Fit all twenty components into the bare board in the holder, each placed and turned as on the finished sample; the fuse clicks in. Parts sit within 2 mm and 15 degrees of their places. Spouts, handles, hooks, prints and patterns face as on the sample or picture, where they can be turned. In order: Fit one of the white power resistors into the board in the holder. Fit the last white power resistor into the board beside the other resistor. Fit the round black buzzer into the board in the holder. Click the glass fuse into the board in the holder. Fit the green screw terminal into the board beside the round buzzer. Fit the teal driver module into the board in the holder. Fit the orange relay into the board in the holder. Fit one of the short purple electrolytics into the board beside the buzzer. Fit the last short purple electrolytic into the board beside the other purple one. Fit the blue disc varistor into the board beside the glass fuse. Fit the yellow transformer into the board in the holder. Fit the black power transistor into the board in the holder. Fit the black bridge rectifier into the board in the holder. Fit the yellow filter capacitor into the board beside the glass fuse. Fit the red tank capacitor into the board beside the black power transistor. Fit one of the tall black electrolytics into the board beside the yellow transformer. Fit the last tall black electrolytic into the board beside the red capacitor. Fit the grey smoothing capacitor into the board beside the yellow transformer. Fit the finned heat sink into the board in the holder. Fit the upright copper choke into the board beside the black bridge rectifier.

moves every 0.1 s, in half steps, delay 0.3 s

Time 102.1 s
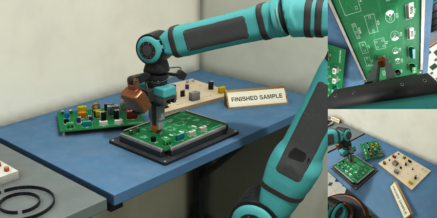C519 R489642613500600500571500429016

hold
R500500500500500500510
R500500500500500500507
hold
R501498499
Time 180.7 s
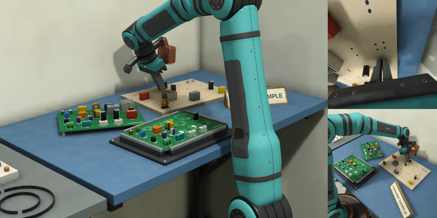C519 R492648730535590527439500579005

hold
R501504498
R501506498
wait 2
R501504498502500497510
R501502498500500500506
R501500498494500508500
R501500498485500519500
R501500498479500527500
R503500500476500532500
R501500498476500532500
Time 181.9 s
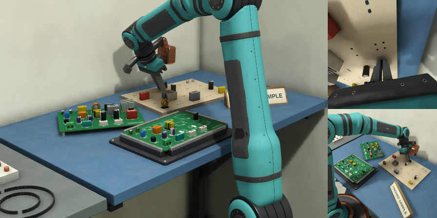C519 R492648730534591526439500579007

R501500498476500532500
R500500497476500532500
R501500498478500531500
R501500498486500522500
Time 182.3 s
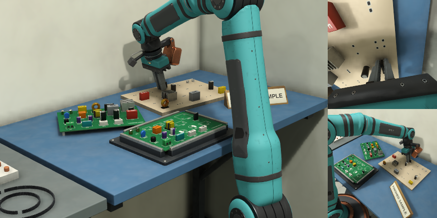C519 R492648730517598512439500579011

R501500498491500511500
hold
hold
R500498497
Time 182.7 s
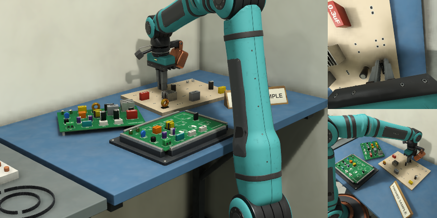C519 R492649731501600501439500579011

R500498497500500500489
hold
hold
hold
